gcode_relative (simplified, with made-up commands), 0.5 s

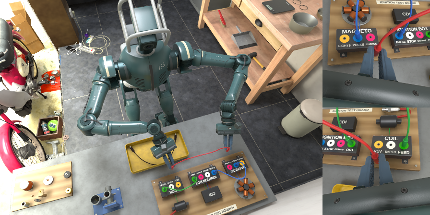R 585 -25 106, 75 19 -64, 28 -96 5, 11. L 580 278 102, 76 -18 -63, -26 -96 -3, 11. Base. Camera 806 -147 1050, -49 15 -86, 28 96 1

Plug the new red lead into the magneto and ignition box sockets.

T1 G91 G1 X31.2 Y96.7 Z0.7 A1.8 B-0.5 C-10.8 S0.0
T2 G91 G1 X31.9 Y-0.4 Z-0.5 A-1.8 B0.0 C10.3 S0.0
